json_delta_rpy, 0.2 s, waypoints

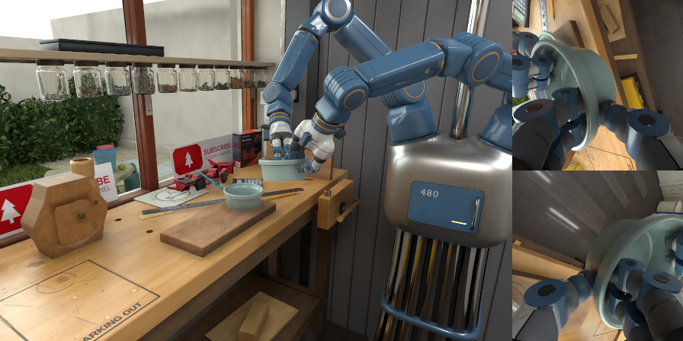R 429 -396 205, 51 38 -77, 64 43 63, 3, tips 0 -11 115, 15 16 117, -15 14 119. L 500 -303 229, -18 -51 -84, 27 79 -54, 3, tips 0 10 115, 15 -15 116, -15 -16 117. Camera 1233 47 441, -80 -53 -28, -55 83 0

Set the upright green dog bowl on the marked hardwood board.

{"right": {"position": {"x": -0.7, "y": -0.5, "z": 0.4}, "rotation": {"roll": 0.0, "pitch": -0.1, "yaw": -0.1}, "grip": 0.00, "thumb": {"thumb_x": 0.0, "thumb_y": 14.1, "thumb_z": -11.1}, "index": {"index_x": 1.0, "index_y": -13.9, "index_z": -8.0}, "middle": {"middle_x": -1.0, "middle_y": -17.9, "middle_z": -11.0}}, "left": {"position": {"x": -0.1, "y": 0.7, "z": 0.7}, "grip": 0.00, "thumb": {"thumb_x": 0.0, "thumb_y": 1.0, "thumb_z": 0.0}, "index": {"index_x": 0.0, "index_y": 1.0, "index_z": 0.0}, "middle": {"middle_x": 0.0, "middle_y": 1.0, "middle_z": 0.0}}}
